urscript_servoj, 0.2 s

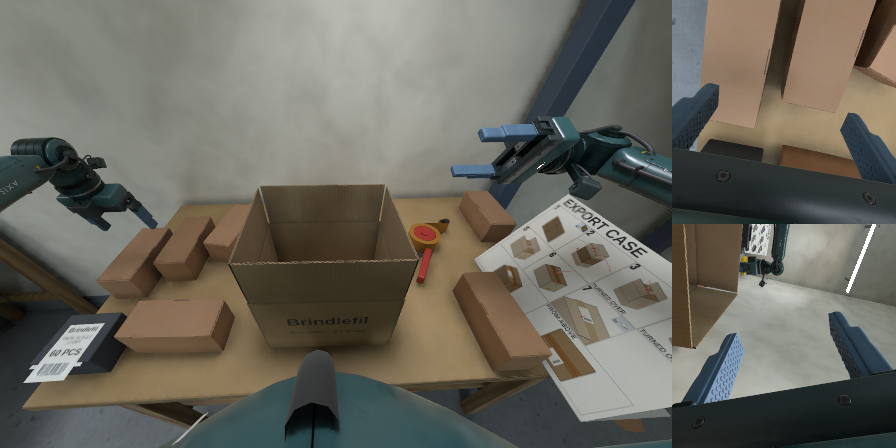R joints 81 75 -78 90 -4 73 158, 450 -258 442, 3 100 0, -43 1 90, 76. L joints 80 54 -74 52 -99 82 -3, 585 498 220, 19 0 -98, -1 -100 -1, 108. Torso joints 484. Base. Head -4 41. Camera 113 -8 600, 75 -5 -66, -7 -100 0
servoj([1.4072, 1.3028, -1.3546, 1.5734, -0.0648, 1.2767, 2.7648]) # right
rq_move(79) # right
servoj([1.4011, 0.9373, -1.2918, 0.9162, -1.7302, 1.4286, -0.0493]) # left
rq_move(5) # left
set_torso([0.484])
set_base([0.000, 0.000, 0.0000])
set_head([-0.0706, 0.7167])

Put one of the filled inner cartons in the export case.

servoj([1.4079, 1.3004, -1.3548, 1.5745, -0.0664, 1.2736, 2.7663]) # right
servoj([1.4004, 0.9345, -1.2915, 0.9077, -1.7286, 1.4276, -0.0539]) # left
set_base([0.005, 0.019, -0.0044])
